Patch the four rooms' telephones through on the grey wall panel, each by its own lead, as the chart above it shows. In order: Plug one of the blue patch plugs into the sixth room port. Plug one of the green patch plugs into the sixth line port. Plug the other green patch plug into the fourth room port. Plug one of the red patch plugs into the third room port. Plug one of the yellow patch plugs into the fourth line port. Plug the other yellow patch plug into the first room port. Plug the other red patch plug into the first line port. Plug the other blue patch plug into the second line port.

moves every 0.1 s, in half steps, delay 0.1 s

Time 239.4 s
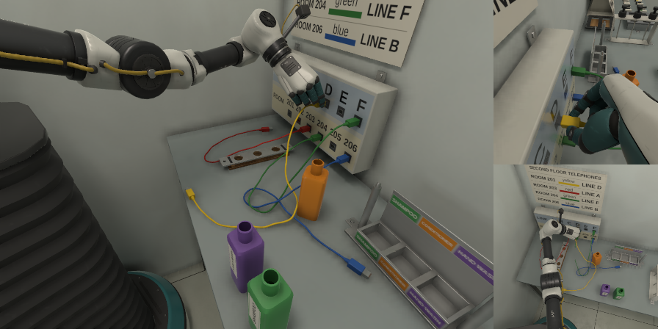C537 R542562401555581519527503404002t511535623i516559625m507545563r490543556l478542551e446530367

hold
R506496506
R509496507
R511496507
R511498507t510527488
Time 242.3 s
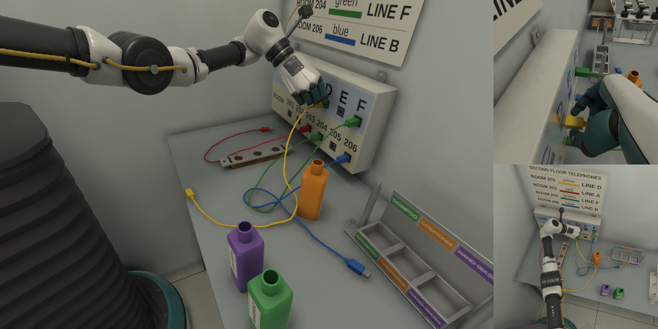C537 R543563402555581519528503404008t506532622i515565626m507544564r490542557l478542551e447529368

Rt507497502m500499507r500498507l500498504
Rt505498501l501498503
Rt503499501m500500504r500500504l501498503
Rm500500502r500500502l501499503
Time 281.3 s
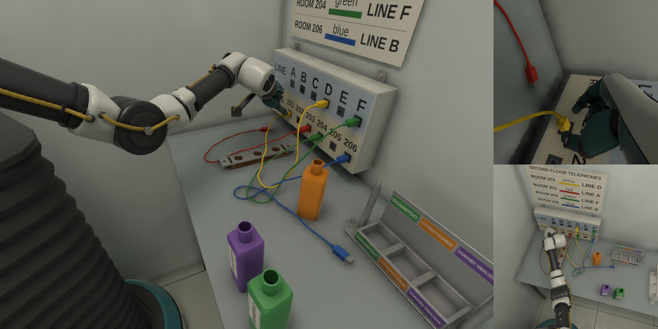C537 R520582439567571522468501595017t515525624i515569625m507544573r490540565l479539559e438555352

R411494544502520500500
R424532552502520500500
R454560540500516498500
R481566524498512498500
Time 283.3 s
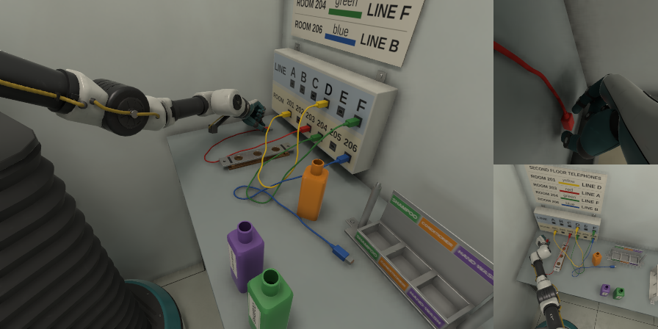C537 R510607450571569510485500599017t515525624i515569625m507543574r490540566l479539560e432548364

hold
Rt500504500i500496500
hold
Rt500504500
Rt500504500i500496500
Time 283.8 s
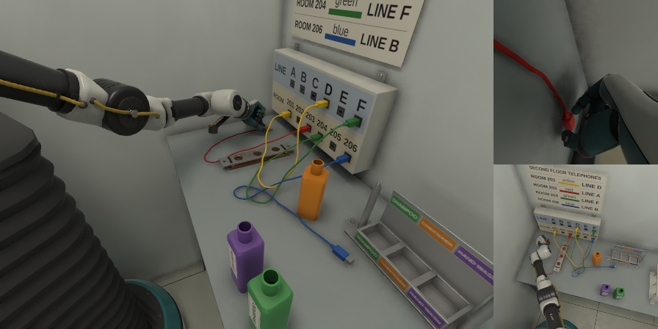C537 R510607450571569510485500599012t515528624i515566625m507543574r490540566l479539560e432548364

Ri500496500
Rt500503500i500496500
Rt500503500i501496500
Rt500503500i501496500
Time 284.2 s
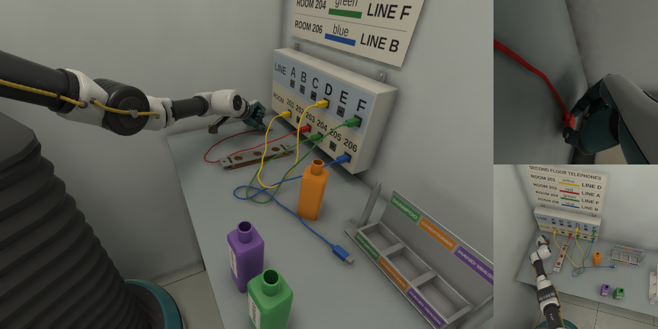C537 R510607450571569510485500599006t515531624i515562625m507543574r490540566l479539560e432548364

Rt500504500i501496500
Rt500505498i500494498
Rt502518494i503482493m500500497r500501498l500500498
Rt503529487i505471486r500500497l501500497
Rt504533485i506469484m500500497
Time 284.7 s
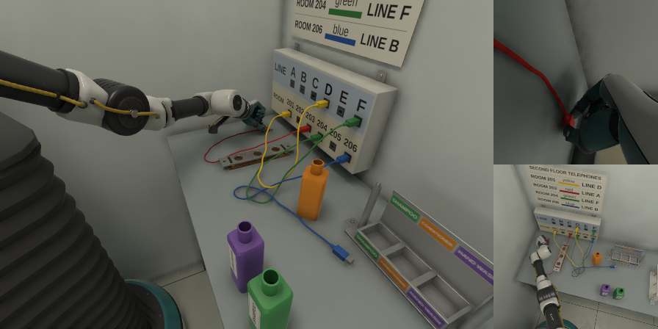C537 R510607450571569510485500599003t515533624i516559625m507544573r490540565l478539559e432548364

Rm500500497r500500497l501501497
Rt504532485i505469483m500500497r500500497
Ri506469483m500500497l500500498
Rm500500497r500500497l500500498
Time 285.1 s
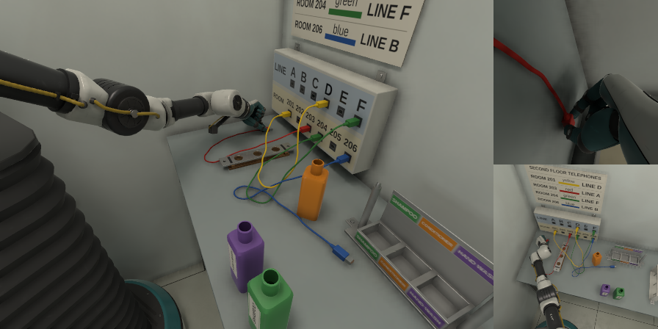C537 R510607450571569510485500599002t515535624i517559625m507544569r490540561l479540555e432548364

R496494499
R490478499t505532485m500500497r500501497l500501498
R480458499
R473436494501500504500m500500497l500501498
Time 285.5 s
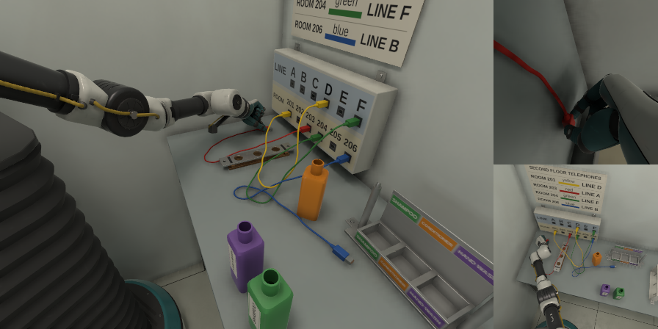C537 R509605450571569510485501599002t515535624i516559625m507544566r490540558l479540553e429551363

R473422488503498506500
R483410477503492506500m500501498r500501499
R492404467503488506500
R506396456503486505500
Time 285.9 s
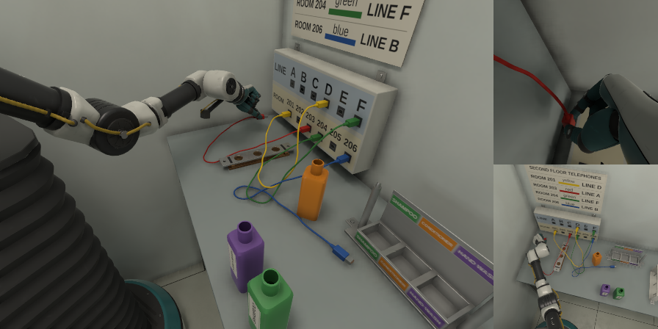C537 R505588447568572514482498598002t515535624i516559625m507544564r490541557l478541552e427558357

R515396450504482503500i506469484r499501499l500501499
R525402453502478498500
R534412458499478496500
R546436476499484496500
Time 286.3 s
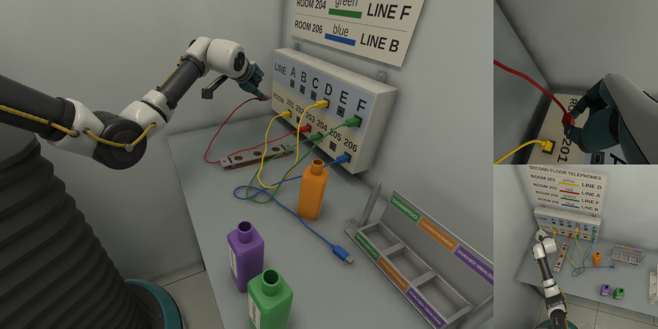C537 R509569438565571525468496595002t515535624i516559625m507545563r490542556l478542551e436558350

R553462493499490496500
R548486506
R539494511502498500500
R521498507
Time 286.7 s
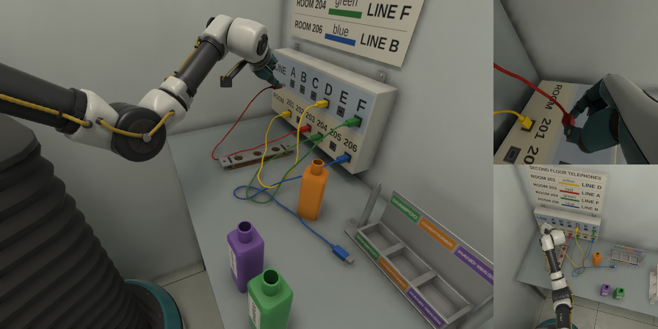C537 R519562436565570528462498593002t515535624i516559625m507545563r490542556l478542551e444553350

hold
hold
hold
hold
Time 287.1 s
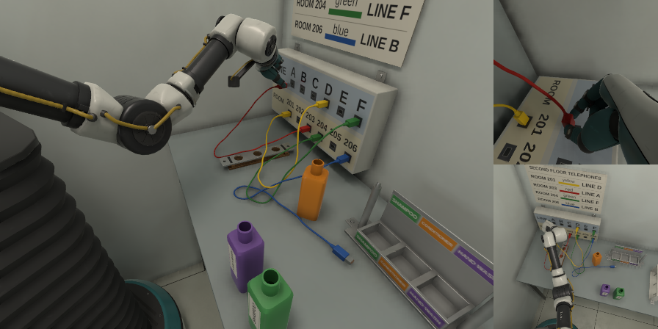C537 R522562437565570529462496592002t515535624i516559625m507545563r490542556l478542551e446550351

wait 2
R498496502
R502494502502498502500
R504494503502496502500
R506494503502496500500
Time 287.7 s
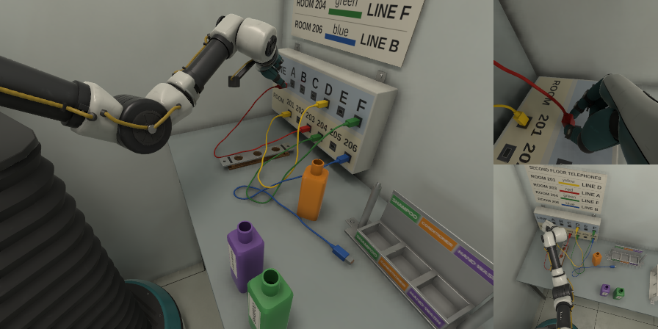C537 R522562438564571530461496592002t515535624i516559625m507545563r490542556l478542551e447549351

R506496503t506532485r500501500
R504496503
R504496503
R504496503
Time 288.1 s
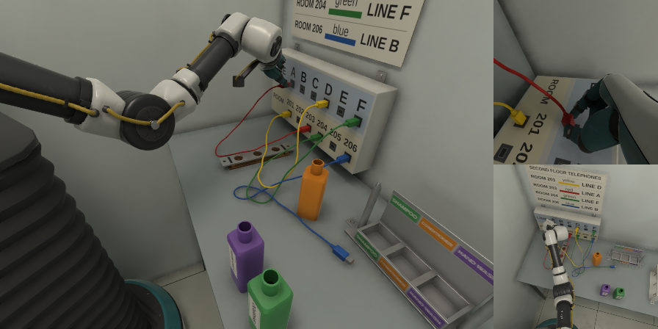C537 R524562439563571532460495591002t516535624i516559625m507545563r490543556l478542551e448548352

R504496501
R504496501
R508496503
R508498503
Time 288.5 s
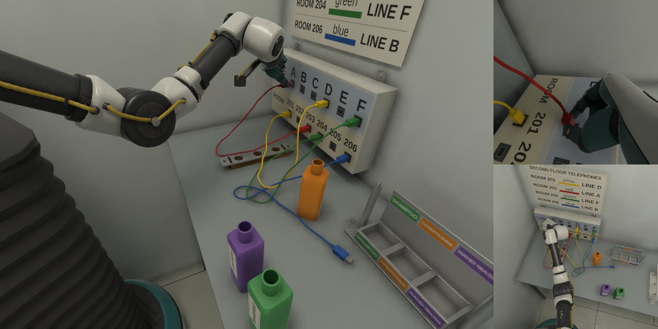C537 R525562439563571532460495591002t517535624i516559625m507545563r490543556l478542551e448547352

R510498503
R498498500
hold
hold
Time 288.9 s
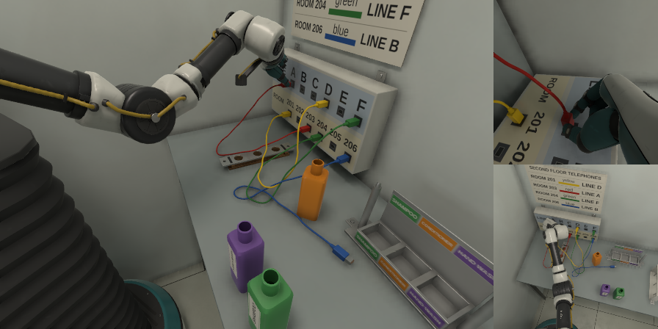C537 R525562439563571532460495591002t517535624i516559625m507545563r490543556l478542551e449547352

hold
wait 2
R500498498
R504498499
hold
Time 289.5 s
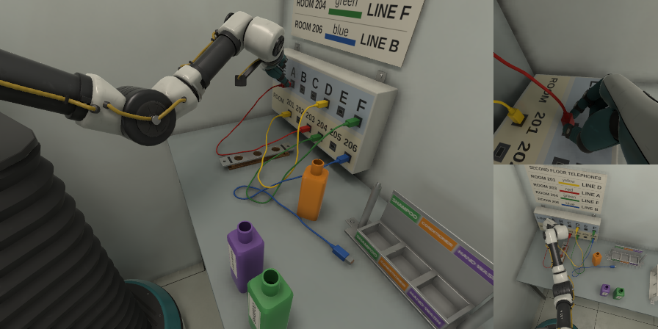C537 R525562439563571532460495591002t517535624i516559625m507545563r490543556l478542551e449547352

R506496501
hold
R506498501
R508498503
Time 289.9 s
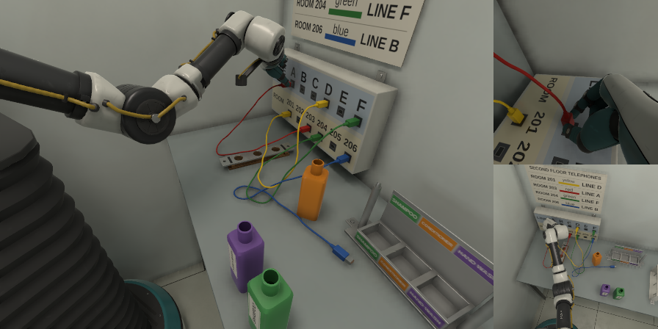C537 R525562439563571532460495591002t517535624i517559625m507545563r490543556l478542551e449546353

hold
hold
R504498501t502531485
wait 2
R506498501
